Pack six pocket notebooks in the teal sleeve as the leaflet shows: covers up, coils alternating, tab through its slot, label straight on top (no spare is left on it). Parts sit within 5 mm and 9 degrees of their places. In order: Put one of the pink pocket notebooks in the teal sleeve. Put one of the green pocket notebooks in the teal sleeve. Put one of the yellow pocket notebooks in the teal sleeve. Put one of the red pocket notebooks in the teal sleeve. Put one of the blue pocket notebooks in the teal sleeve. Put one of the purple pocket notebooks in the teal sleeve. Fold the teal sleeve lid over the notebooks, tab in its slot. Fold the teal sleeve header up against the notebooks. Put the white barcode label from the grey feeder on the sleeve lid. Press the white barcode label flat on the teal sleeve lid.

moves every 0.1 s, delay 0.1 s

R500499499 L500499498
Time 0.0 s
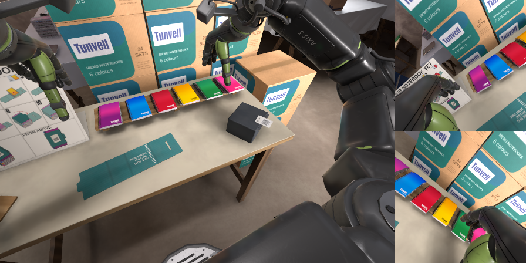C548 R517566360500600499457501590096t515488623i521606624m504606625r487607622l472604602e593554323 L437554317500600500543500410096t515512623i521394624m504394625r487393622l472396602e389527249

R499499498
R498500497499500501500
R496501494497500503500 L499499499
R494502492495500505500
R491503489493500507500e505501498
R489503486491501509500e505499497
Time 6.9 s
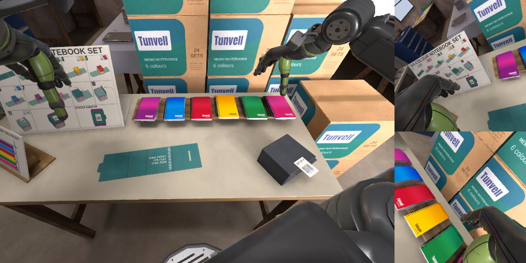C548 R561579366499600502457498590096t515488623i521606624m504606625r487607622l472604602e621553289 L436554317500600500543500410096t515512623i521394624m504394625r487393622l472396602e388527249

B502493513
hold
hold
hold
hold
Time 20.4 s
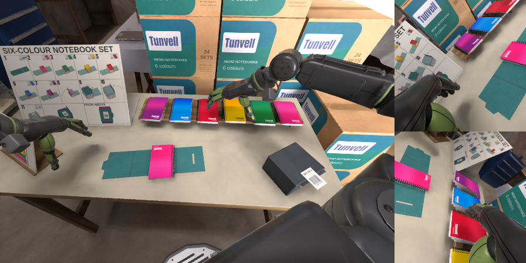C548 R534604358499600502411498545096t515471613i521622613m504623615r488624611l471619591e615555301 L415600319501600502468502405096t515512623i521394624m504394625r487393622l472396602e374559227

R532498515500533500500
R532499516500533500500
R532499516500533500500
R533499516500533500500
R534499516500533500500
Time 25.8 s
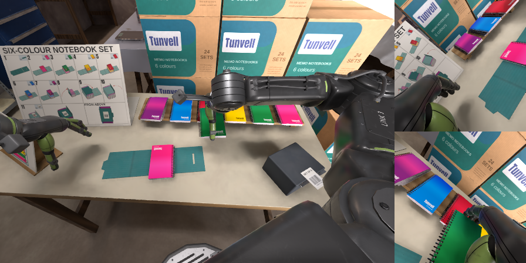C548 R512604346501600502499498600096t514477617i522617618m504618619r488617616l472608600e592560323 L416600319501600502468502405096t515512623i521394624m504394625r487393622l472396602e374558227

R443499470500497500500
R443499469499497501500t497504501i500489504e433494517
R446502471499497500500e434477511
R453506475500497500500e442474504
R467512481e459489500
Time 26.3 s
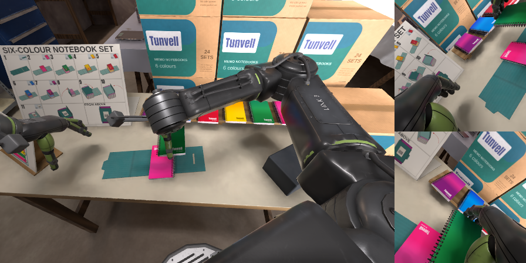C548 R481605331501600502493498600096t514476617i522617617m505618619r488617616l472608600e556556335 L416600319502600502468502405096t515512623i521394624m504394625r487393622l472396602e375558227

R485517491e481504500
R497516497t498504500i499489504
R501506500
hold
hold
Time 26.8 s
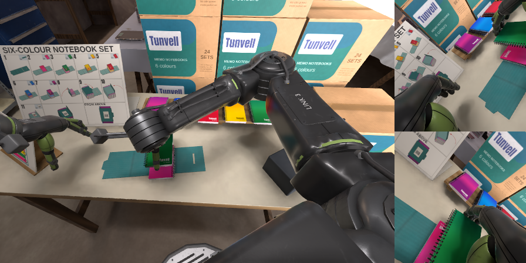C548 R474611328500600502492498600096t516477616i521617617m505618619r488617616l472608600e545555335 L416600319501600502468502405096t515512623i521394624m504394625r487393622l472396602e375558227

R501499499
hold
hold
R503499500
hold
hold
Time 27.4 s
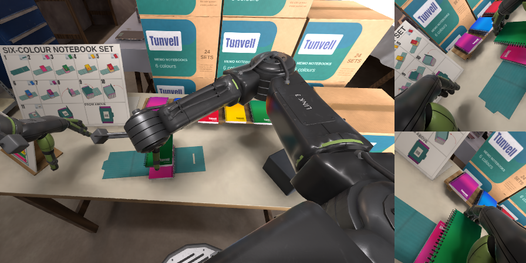C548 R475611328500600502492498600096t516477616i521617617m504618619r488617616l472608600e545555335 L416600319502600502468502405096t515512623i521394624m504394625r487393622l472396602e375558227

Rt496503501i500488505r500493503
hold
R501501500
R501512502
R500523504500499501500
R500529503
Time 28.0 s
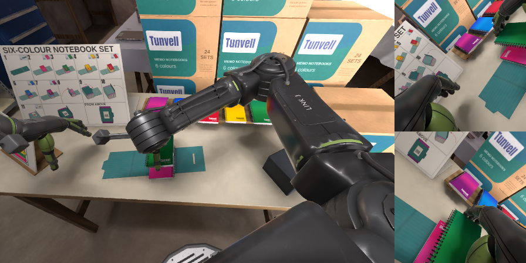C548 R475614328501600502492498600096t516477617i522617618m504618619r488617616l472608600e546557335 L416600319502600502468502405096t515512623i521394624m504394625r487393622l472396602e375558227

R501530500
R501524499r501492503e499512499
R501516499e498506499
R501507499
hold
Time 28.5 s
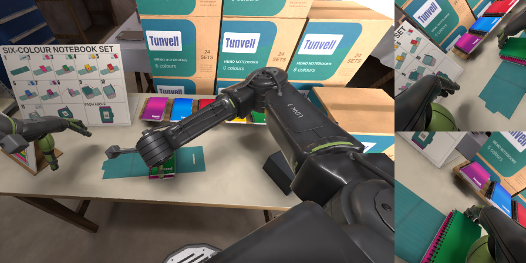C548 R475628329500600502491498600096t516477617i522617618m504618619r488617616l472608600e545564334 L416600319502600502468502405096t515512623i521394624m504394625r487393622l472396602e375558227

hold
Rt497503502i500491504m500494502r500494502
Rt499501500i500497501m500498500r500498501
Rt501500499i500501499m500501499r500501499l500501499
R501500499t500498498i500504497m500504497r500504497l500503498
Rt501495496i500505496m500505496r500504497l500505496
Rt498495496r500506495l500509493
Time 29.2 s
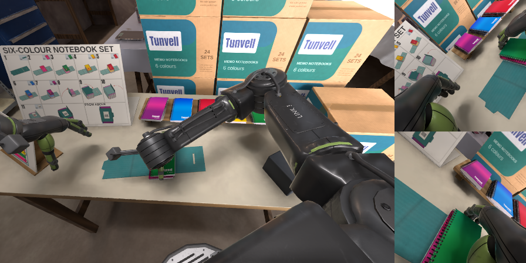C548 R475629329500600502491498600096t517475616i522620616m504620618r488619615l472609599e545565334 L416600319502600502468502405096t515512623i521394624m504394625r487393622l472396602e375558227

Rt498498498r500504497l500508493
Ri499500500r500502498
R501496500t500501501
R501485500r500499500l500501499
R501472500m500499500
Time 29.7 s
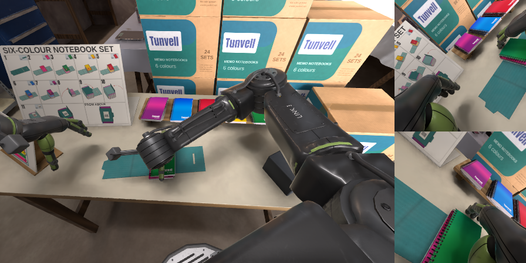C548 R475628329500600502491498600096t515471613i521623613m504623614r488624611l471619591e545564334 L416600319502600502468502405096t515512623i521394624m504394625r487393622l472396602e375558227

R502459499
R504452501e505472502
R516457511500501500500
R531469522500502500500
R543484531500502500500
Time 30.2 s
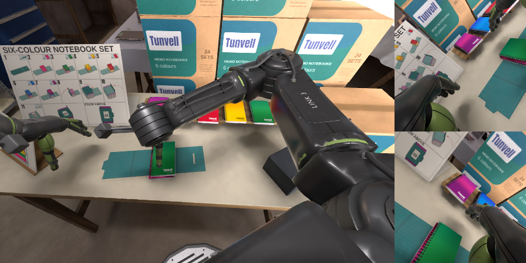C548 R478608331499600502492498600096t515471613i521623613m504623614r488623611l471619590e551553335 L416600319502600502468502405096t515512623i521394624m504394625r487393622l472396602e375558227

R550495536500503500500e560496491
R553499538500504500500e559498485
R553499538501503499500e557500481 Le500499500
R552499537501503499500e553502478
R551498538501504500500e548502476
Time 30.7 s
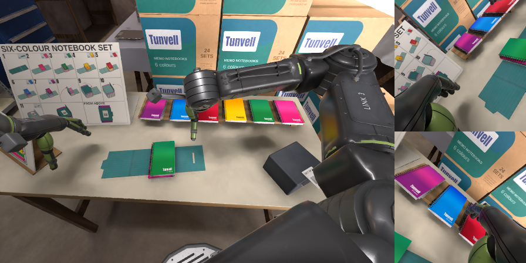C548 R504603350500600502497498600096t515471613i521623613m504623614r488623611l471619590e582550329 L416599318502600502468502405096t515512623i521394624m504394625r487393622l472396602e374558227

R552500539500504500500e541503475 L500501499
R551498538500503500500
R549499536501503500500
R545500533501503500500
R530506522
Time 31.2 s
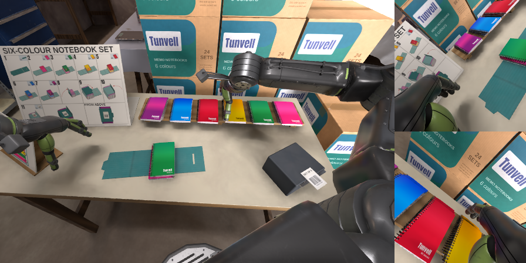C548 R532604371500600501504499600096t515471613i521623613m504623614r488623611l471619590e603553315 L415600319501600502468502405096t515512623i521394624m504394625r487393622l472396602e374558227

R514511509500502500500
R504508502
hold
hold
hold
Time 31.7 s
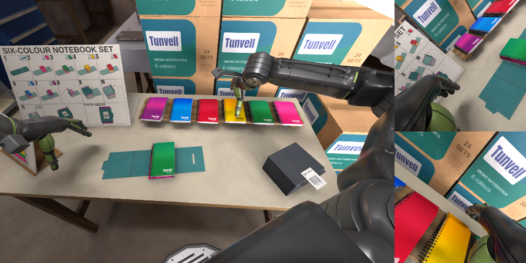C548 R541608377500600501506499600096t515471613i521623613m504623614r488623611l471619590e606554312 L415600319501600502468502405096t515512623i521394624m504394625r487393622l472396602e374558227

hold
hold
R499498499
R498498499
hold
hold
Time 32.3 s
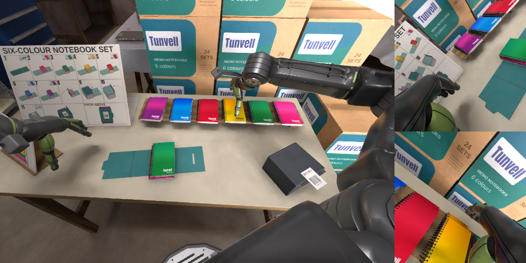C548 R541608377500600501506499600096t515471613i521623613m504623614r488623611l471619590e606554313 L415600319501600502468502405096t515512623i521394624m504394625r487393622l472396602e374558227

hold
R501506499501500499500t500497498i500502498m500503498r500503498l499502498
R501514499
R500517499
R500516499
R500515499
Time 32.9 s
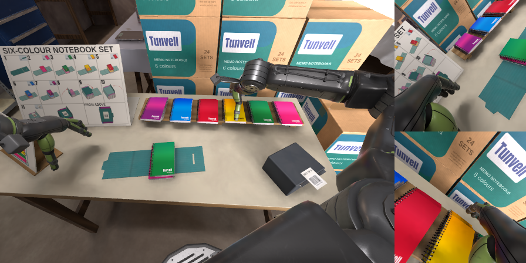C548 R541613377502600502506498600096t515468611i521625611m504625613r488626609l470621588e605555313 L415600319501600502468502405096t515512623i521394624m504394625r487393622l472396602e374558227

R500512499
R500506499
hold
hold
hold
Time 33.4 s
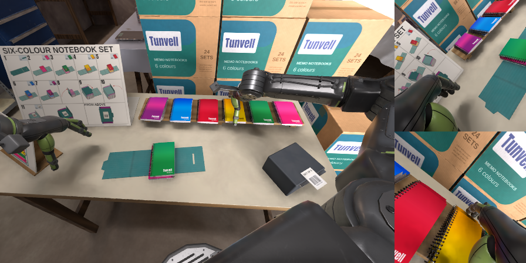C548 R541619377502600502506498600096t515468611i521625611m504626613r488626609l470621588e605557313 L416600319501600502468502405096t515512623i521394624m504394625r487393622l472396602e374558227

Rt500507506i500488509m500488509r500488509l502489510
Rt500513508
Ri500487508m500487508r500487508l501489509
Rt500504503i500497501m500499500r500499500l500496503
Rt500502500i500496501m500500498r500498501
Rt499508503i500495502m500499499
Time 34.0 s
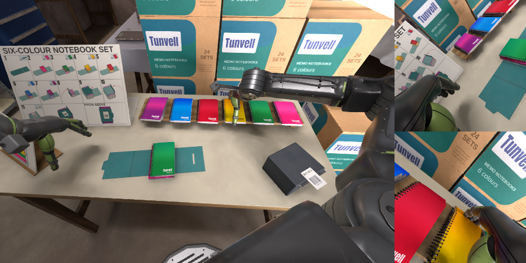C548 R541618377501600503506497600096t515473615i521616619m504616621r487615617l472609599e605557313 L415600319501600502468502405096t515512623i521394624m504394625r487393622l472396602e374558227

Rt499509503i500493503m500497500r500498501
Ri500492503m500496501r500497501
Rm500495501r500495502
Rt497504501i500490504
R500492500500499500500
